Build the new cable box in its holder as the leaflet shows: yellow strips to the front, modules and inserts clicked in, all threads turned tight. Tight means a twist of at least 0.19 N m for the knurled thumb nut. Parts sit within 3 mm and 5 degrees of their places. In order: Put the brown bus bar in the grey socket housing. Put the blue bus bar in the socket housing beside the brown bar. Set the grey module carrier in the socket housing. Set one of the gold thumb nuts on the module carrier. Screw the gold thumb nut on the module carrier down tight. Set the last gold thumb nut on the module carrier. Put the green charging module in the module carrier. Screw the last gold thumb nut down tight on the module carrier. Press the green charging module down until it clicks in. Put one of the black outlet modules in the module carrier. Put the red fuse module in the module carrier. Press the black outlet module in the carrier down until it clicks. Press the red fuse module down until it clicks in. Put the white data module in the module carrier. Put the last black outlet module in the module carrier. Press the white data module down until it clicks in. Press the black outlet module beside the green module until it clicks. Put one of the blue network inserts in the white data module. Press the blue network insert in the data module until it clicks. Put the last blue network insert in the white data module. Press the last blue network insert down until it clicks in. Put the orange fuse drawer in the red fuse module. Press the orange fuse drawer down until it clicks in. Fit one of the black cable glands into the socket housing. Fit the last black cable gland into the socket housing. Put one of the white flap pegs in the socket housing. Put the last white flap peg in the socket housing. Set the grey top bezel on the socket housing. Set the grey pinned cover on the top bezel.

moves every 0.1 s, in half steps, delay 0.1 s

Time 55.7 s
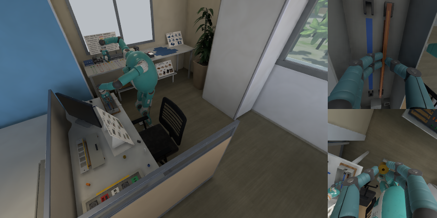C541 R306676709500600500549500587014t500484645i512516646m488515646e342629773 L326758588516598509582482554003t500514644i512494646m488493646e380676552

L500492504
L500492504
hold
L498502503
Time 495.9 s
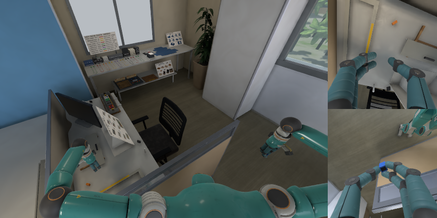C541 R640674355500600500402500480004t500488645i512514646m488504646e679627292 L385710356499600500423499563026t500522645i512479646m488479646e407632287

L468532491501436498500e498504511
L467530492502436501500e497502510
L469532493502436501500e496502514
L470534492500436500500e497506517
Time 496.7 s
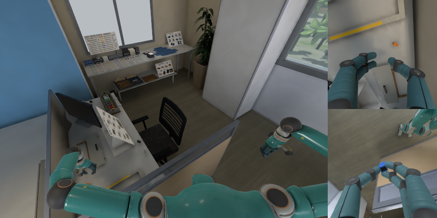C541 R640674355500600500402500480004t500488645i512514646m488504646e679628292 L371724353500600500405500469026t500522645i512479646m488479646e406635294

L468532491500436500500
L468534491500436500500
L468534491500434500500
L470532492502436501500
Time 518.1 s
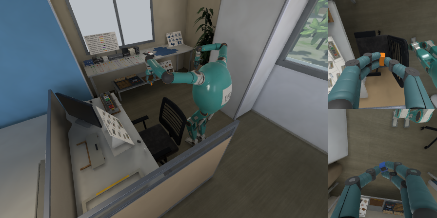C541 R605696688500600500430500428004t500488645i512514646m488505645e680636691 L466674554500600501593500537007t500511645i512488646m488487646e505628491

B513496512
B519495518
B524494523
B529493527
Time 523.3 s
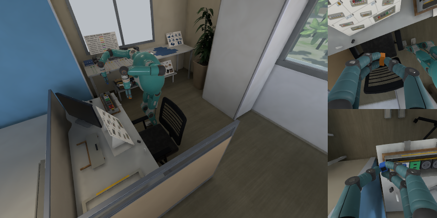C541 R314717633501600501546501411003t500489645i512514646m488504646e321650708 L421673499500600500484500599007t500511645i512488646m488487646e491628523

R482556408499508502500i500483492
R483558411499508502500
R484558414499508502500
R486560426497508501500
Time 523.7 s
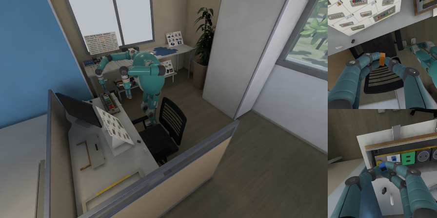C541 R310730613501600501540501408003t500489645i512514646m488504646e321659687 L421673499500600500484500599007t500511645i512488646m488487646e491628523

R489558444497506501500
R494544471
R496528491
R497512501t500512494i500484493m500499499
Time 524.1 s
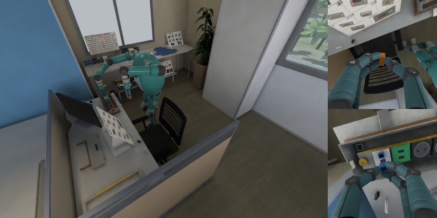C541 R308741602501600501537500407003t500489645i512514646m488504646e324667673 L421674499500600500484500599007t500511645i512488646m488487646e491628523

R500504500499500502500t500509496i500486494m500499500
hold
Rm500499500
hold
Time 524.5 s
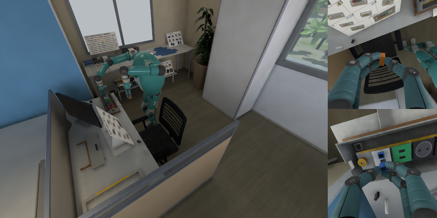C541 R308742602500600500537500407004t500488645i512514646m488505646e325668673 L421673499499600500484500599007t500511645i512488646m488487646e491628523

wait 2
R502502501500512500500
R502504504498522499500
R502504504496526500500e497496510
R501502503497524501500
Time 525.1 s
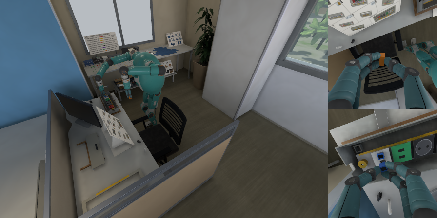C541 R308743603500600500529500404004t500488645i512514646m488505646e325668674 L421674499500600500484500599007t500511645i512488646m488487646e491628523

R499500502499516502500
R500502500
hold
hold
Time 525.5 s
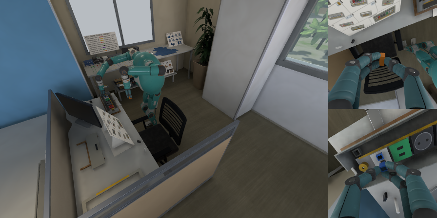C541 R308743603499600498517499401004t500488645i512514646m488505646e324667675 L421674499500600500484500599007t500511645i512488646m488487646e491627523

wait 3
R503502499
R503504499498498499500
R502506501
R500508500
R500510500
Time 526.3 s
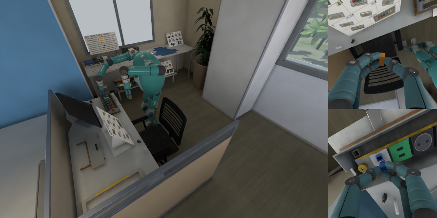C541 R309744603500600498518498402004t500488645i512514646m488505646e324668675 L421673499500600500484500599007t500511645i512488646m488487646e491627523

R498510499
R497508501
R497506501
R498506499
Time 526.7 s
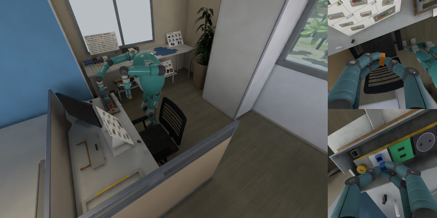C541 R308746603500600498518498402004t500488645i512514646m488505646e324669675 L421673499500600500484500599007t500511645i512488646m488487646e491627523

R498508499
R500508500
R503508499
hold
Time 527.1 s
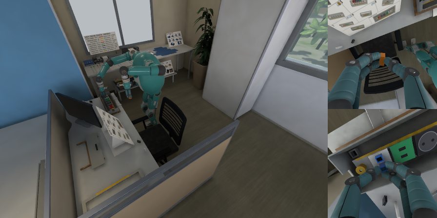C541 R308747603500600498518498402004t500488645i512514646m488505646e325670674 L421673499500600500484500599007t500511645i512488646m488487646e491627523

R500502500
hold
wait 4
Rt500505498i500493498
Rt500501500i500499500m500499500
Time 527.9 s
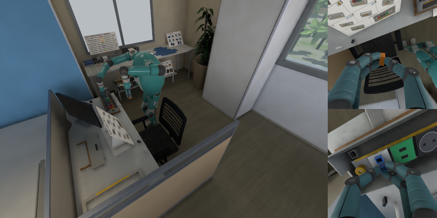C541 R308748603500600498518498402004t500488645i512514646m488505646e325670674 L421673499500600500484500599007t500511645i512488646m488487646e491627523

Rt500499500i500501500m500502500
Rt500497500i500502500m500503500
Rt500496499i500503499m500505500
Rt500492500i500508500m500514501
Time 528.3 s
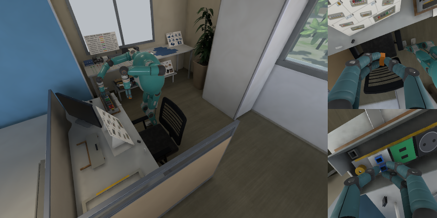C541 R308748603500600498518498402008t500486645i512516646m488506646e325670674 L421673499500600500484500599007t500511645i512488646m488487646e491627523

Rt500494500m500514500
Ri500503500m500510500
Ri500499500
hold
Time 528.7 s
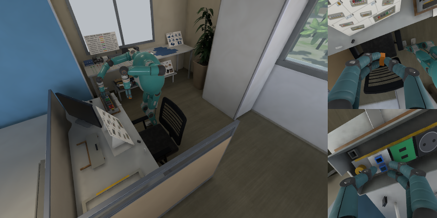C541 R308748603500600498518498402024t500479645i512522646m488519646e325670674 L421673499500600500484500599007t500511645i512488646m488487646e491627523

Rt500499500
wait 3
R500492500
R500476500
R502472492
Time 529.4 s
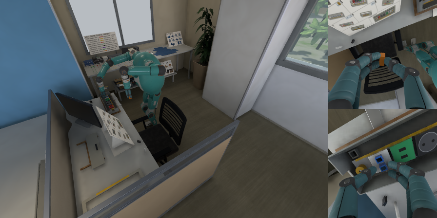C541 R308747603500600498518498402025t500478645i512521646m488520646e325670674 L421674499500600500484500599007t500511645i512488646m488487646e491628523

R506484478
R509496473
R509506477
R506514482
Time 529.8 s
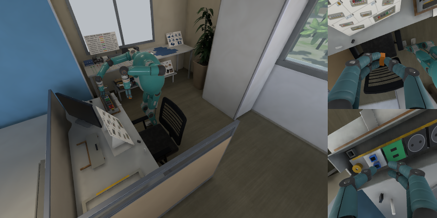C541 R310744598500600498518498402025t500478645i512521646m488520646e325668671 L421674499500600500484500599007t500511645i512488646m488487646e491627523

R503522488
R501522494
Rt500501501
hold
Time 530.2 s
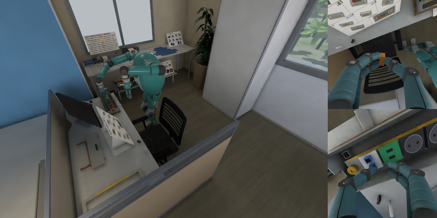C541 R310746596499600498518498402026t500477644i512521646m488520646e327670668 L421673499499600500484500599007t500511645i512488646m488487646e491627523

hold
hold
hold
R502494501498496499500t500502502 L485508510500484500500
R503472507498490499500 L470520519500464500500
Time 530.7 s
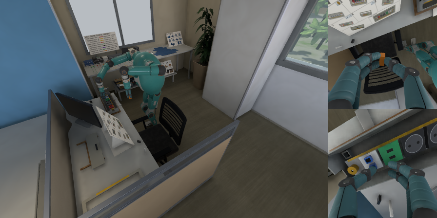C541 R310746596499600499518499402026t500478645i512521646m488520646e327670667 L421674499500600500484500599007t500511645i512488646m488487646e490627523

R509460528497480501500 L457530530501450503500
R518464552497470501500t500500499 L450536538501440503500
R523480563500464500500t500499499 L448540541502434501500
R521488559501462498500 L449540539502434501500
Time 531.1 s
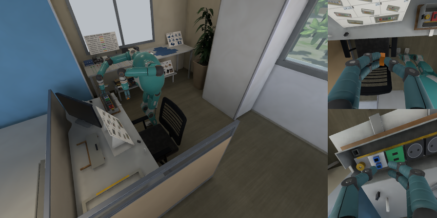C541 R313739603499600498532498405024t500479646i512521646m488520646e323665676 L412680505499600500450499587007t500511645i512488646m488487646e486627521

R520492556501462498500 L447542538502434501500
R520492556501462498500 L446542540502434501500
R522492557503464499500 L446540540502434501500e454494491
R522490557503464499500 L446542540502432501500
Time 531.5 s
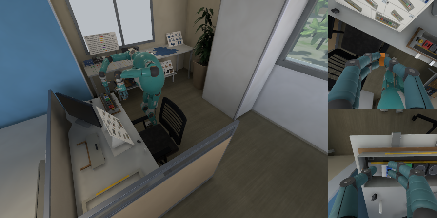C541 R317737615500600498558499419025t500478646i512521646m488520646e321662689 L401689514499600501415499552007t500511645i512488646m488487646e476628519

R520490556501464498500 L446540540502434501500
R520490556501462498500 L449542539503434502500
R521492554501462498500 L449542539503434502500
R521492554503464499500 L449542539502434501500
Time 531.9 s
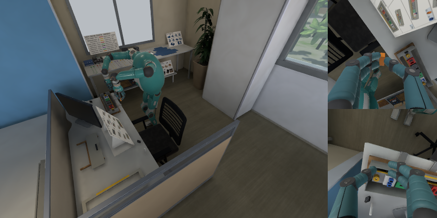C541 R322734628500600499579499439025t500478646i512521646m488520646e321659701 L389698523499600502400499504007t500511645i512488646m488487646e464628518

R520490556502464501500 L446542540502434501500e435502503
R520490556500464500500 L446540540502434501500e436500506
R520490556501462498500 L446540540503434499500e435506508
R521492554503462499500 L449542539504434500500e437512509
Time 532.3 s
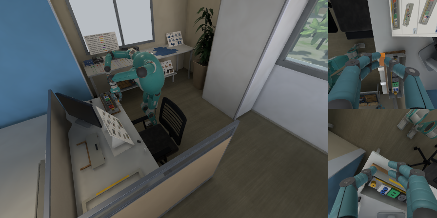C541 R327732640499600499593500463025t500478646i512521646m488520646e322655713 L378707532498600502411499455007t500511645i512488646m488487646e450628518

R521488554503464499500 L447538538504434500500
R521492554503466499500 L449542539503434499500
R516492544500472500500 L448540541503436499500
R511496532501480498500 L449540539503436499500
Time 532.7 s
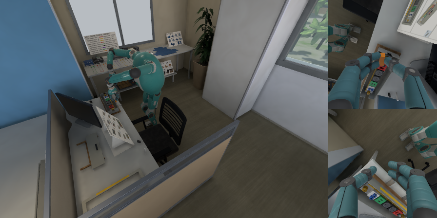C541 R332730653500600500600500491025t500478646i512521646m488520646e326652724 L366716541498600503444501417007t500511645i512488646m488487646e435631521

R507498516503488499500 L449542539503434499500
L447542538503432499500
R498500499500500500500 L447540538504434500500
L449540539504436500500e442518535
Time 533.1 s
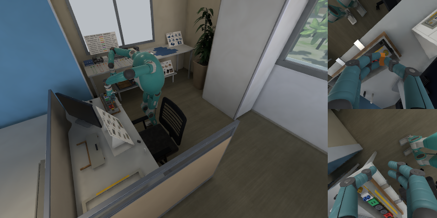C541 R334729657500600501600500501025t500478646i512521646m488520646e327650728 L355726550498600504491504400007t500511645i512488646m488487646e421636527

R500500500 L448542541503434499500e442520540
L449540539503436499500
L461550530503450499500
L473552519502466501500
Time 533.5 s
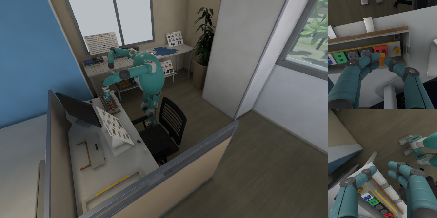C541 R333729657500600500600500501025t500478646i512521646m488520646e327650728 L343735559497600505540505408007t500511645i512488646m488487646e408642535

L488544509502482501500
L498528503
L500514500
hold
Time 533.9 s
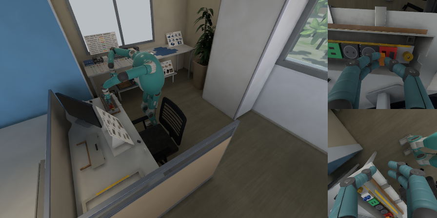C541 R333729657500600500600500501025t500478646i512521646m488520646e327650728 L339744562496600505554506416007t500511645i512488646m488487646e403648538

L500500500
hold
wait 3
L503502499498496496500
L504506498495494492500
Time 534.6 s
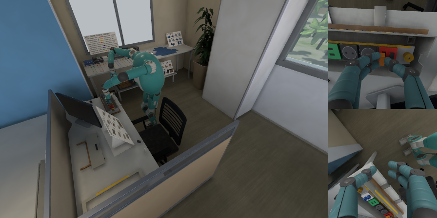C541 R333729657500600500600500501025t500478646i512521646m488520646e327650728 L340745562496600505554506416007t500511645i512488646m488487646e403649538

L501508498
L498510499
L498510499
L498508499
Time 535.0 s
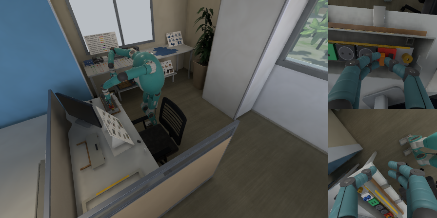C541 R333729657500600500600500501025t500478646i512521646m488520646e327650728 L340746561499600503556503417007t500511645i512488646m488487646e402650540

L498506499
L500506500
L500508500
L500510500
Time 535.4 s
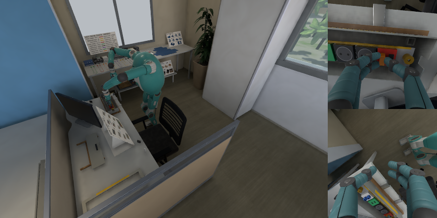C541 R333729657500600500600500501025t500478646i512521646m488520646e327650728 L340748561499600503556503417007t500511645i512488646m488487646e401651540

hold
hold
hold
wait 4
L500484500
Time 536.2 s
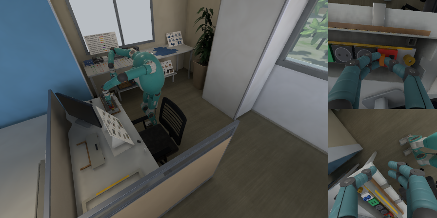C541 R333729657500600500600500501025t500478646i512521646m488520646e327650728 L340749561499600503556503417007t500511645i512488646m488487646e401651540

L500472500
L500476500
hold
hold
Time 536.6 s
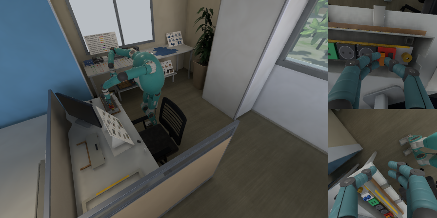C541 R333729657500600500600500501025t500478646i512521646m488520646e327650728 L340745561499600503556503417007t500511645i512488646m488487646e402649540

hold
Lt500485493i500512495
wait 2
L499504502498500499500
L501506503
L502508501
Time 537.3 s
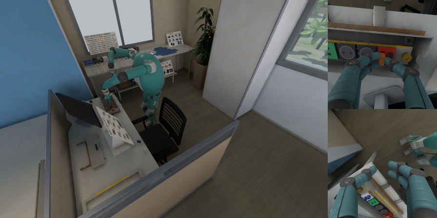C541 R333729657500600500600500501025t500478646i512521646m488520646e327650728 L340745561500600503556502417007t500511645i512488646m488487646e402649540

L500510500
L498510499
L497508498
L498506499
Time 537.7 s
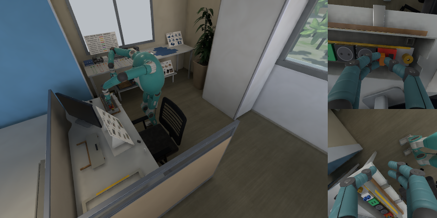C541 R333729657500600500600500501025t500478646i512521646m488520646e327650728 L340747561500600502556502417007t500511645i512488646m488487646e401650541

L498506499
L498508499
L500508500
hold
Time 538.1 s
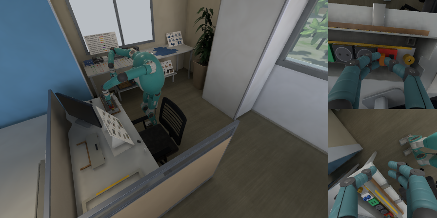C541 R333729657500600500600500501025t500478646i512521646m488520646e327650728 L340748561500600502556502417007t500511645i512488646m488487646e401651541

hold
hold
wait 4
Lt500492497i500506498m500506498
Lt500501500i500501500m500501500
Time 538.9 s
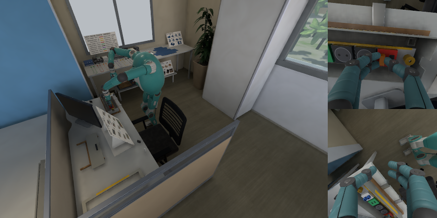C541 R333729657500600500600500501025t500478646i512521646m488520646e327650728 L340749561500600502556502417007t500511645i512488646m488487646e401651541

Lt500502500i500499500m500499500
Lt500503500i500498500m500497500
Lt500504500i500496499m500496499
Lt500509501i500493500m500493500
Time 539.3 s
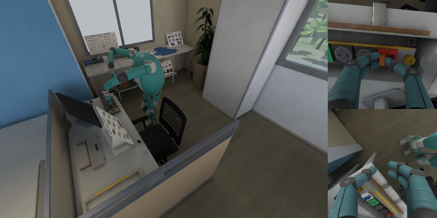C541 R333729657500600500600500501025t500478646i512521646m488520646e327650728 L340749561500600502556502417010t500513645i512486647m488485646e401651541

Lt500511501i500494500m500495500
L501502498t500512501
Lt500512502
Lt500512502
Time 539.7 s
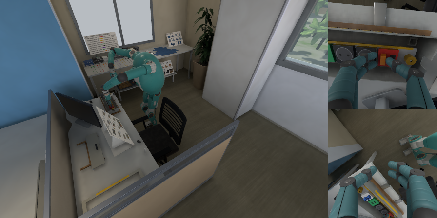C541 R333729657500600500600500501025t500478646i512521646m488520646e327650728 L339749562499600502556502417020t500517643i512480646m488479646e401651541

Lt500512503
L502504497500500500500
hold
Lt500506502
L503498499t500505502
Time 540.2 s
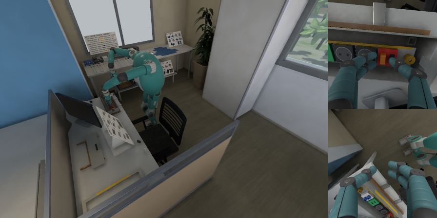C541 R333729657500600500600500501025t500478646i512521646m488520646e327650728 L339748561499600502556502417027t500524645i512479646m488479646e401651541

L503484499t500505503
L497478505t500502502
L485484517t500496499
L484498523t500494498
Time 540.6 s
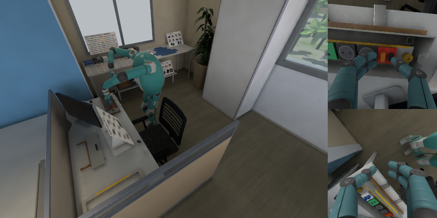C541 R333729657500600500600500501025t500478646i512521646m488520646e327650728 L339745562499600502556502417032t500528647i512479646m488479646e401649540

L486506520
L490514513t500497499
L493522508
L497524505
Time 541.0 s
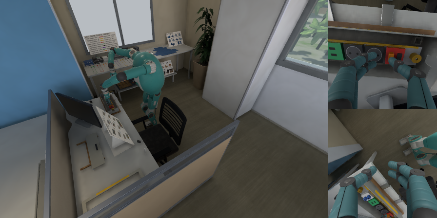C541 R333729657500600500600500501025t500478646i512521646m488520646e327650728 L336746566500600502556502417026t500523645i512479646m488479646e398651544

Lt500498501
hold
Lt500497501
Lt500497501
